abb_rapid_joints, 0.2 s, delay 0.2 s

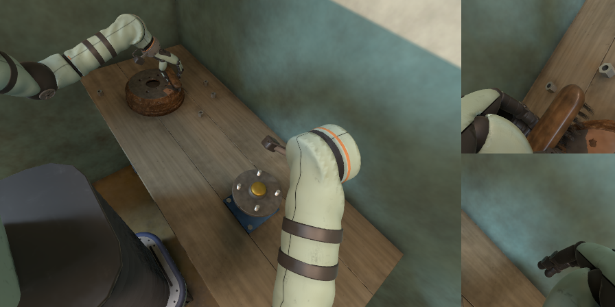R joints 40 35 -22 106 64 -112 74, 539 -203 224, 0 0 -100, 100 0 0, 81, tips 13 -10 103, 18 89 104, 3 90 105. L joints 24 31 9 78 67 -83 -4, 537 393 89, 0 0 -100, -94 33 0, 17, tips 17 -25 103, 16 -56 104, 2 -54 104. Torso joints 298. Base. Camera 234 -257 632, 41 40 -82, 78 -61 10
T_ROB_R: MoveAbsJ [40.5,34.9,-21.6,105.8,63.8,-111.6,73.5], vmax, fine, tool0;
T_ROB_R: g_MoveTo 80.6;
T_ROB_R: Set_thumb [12.6,-10.3,103.3];
T_ROB_R: Set_index [17.8,89.0,104.3];
T_ROB_R: Set_middle [3.4,89.6,105.3];
T_ROB_L: MoveAbsJ [24.0,31.3,9.1,78.2,67.5,-82.6,-3.5], vmax, fine, tool0;
T_ROB_L: g_MoveTo 17.0;
T_ROB_L: Set_thumb [16.7,-25.2,103.0];
T_ROB_L: Set_index [16.1,-55.8,104.4];
T_ROB_L: Set_middle [2.4,-53.9,104.0];
Set_torso [297.8];
Set_base [0.0,0.0,0.0];

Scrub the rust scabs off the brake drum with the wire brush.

T_ROB_R: MoveAbsJ [40.4,35.0,-21.5,105.9,63.8,-111.6,73.6], vmax, fine, tool0;
T_ROB_L: MoveAbsJ [26.3,32.4,11.1,72.7,69.0,-82.3,-8.0], vmax, fine, tool0;
T_ROB_L: g_MoveTo 2.3;
T_ROB_L: Set_thumb [18.5,-59.4,84.4];
T_ROB_L: Set_index [16.2,-30.5,93.3];
T_ROB_L: Set_middle [3.4,-43.1,99.6];
Set_base [0.0,0.1,0.0];
